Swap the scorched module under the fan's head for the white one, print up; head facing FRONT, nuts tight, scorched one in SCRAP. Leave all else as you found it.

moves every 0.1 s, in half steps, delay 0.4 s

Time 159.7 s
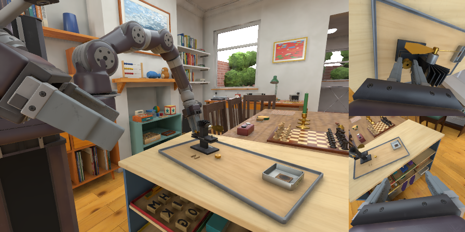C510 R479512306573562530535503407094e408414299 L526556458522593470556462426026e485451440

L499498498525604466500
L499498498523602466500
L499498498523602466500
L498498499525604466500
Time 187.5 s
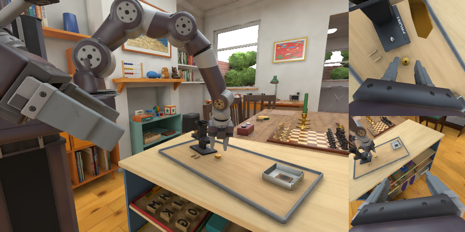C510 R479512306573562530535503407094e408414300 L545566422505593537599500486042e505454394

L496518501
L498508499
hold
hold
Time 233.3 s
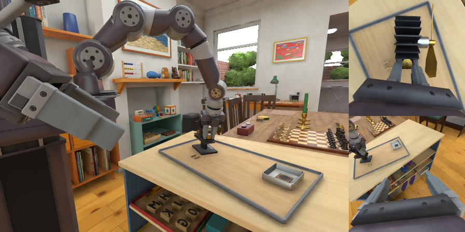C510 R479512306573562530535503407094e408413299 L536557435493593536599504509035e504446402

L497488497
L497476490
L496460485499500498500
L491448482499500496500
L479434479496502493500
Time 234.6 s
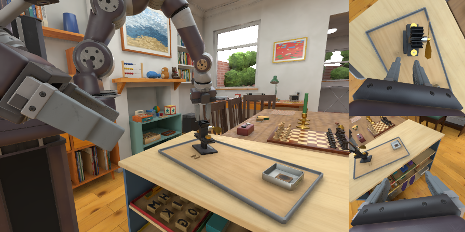C510 R479512306573562530535503407094e408413299 L527531427505595530600493506034e487422397

L495496497500500500540
L498498499500500500524
hold
hold
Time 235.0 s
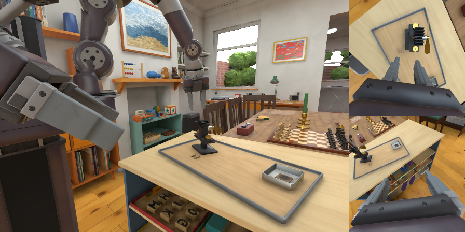C510 R479512306573562530535503407094e408413299 L522521424510596525599488505055e476413395

L498498501
hold
hold
hold
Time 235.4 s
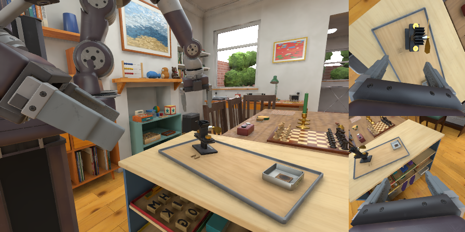C510 R479512306573562530535503407094e408413299 L522521424510596525599488506094e475412395

hold
hold
hold
hold
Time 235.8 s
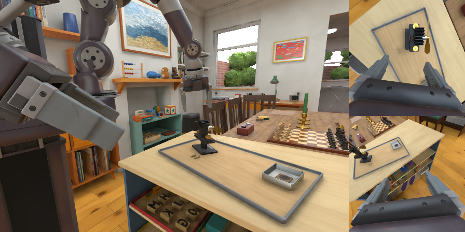C510 R479512306573562530535503407094e408413299 L522522424510596525599488506094e475412395

hold
hold
hold
hold
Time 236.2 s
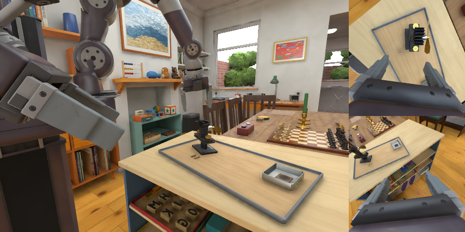C510 R479512306573562530535503407094e408413299 L522522424510596525599488506094e475412395

done
